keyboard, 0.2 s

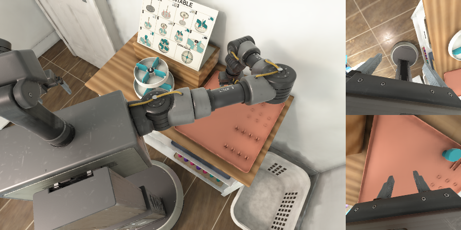R 227 904 600, -1 100 0, 100 1 5, 52. L -531 691 455, 0 100 0, 94 0 35, 110. Base. Camera 1003, -5 89 45, 100 6 0

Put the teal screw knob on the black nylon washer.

R> d44 r2 w5 q8
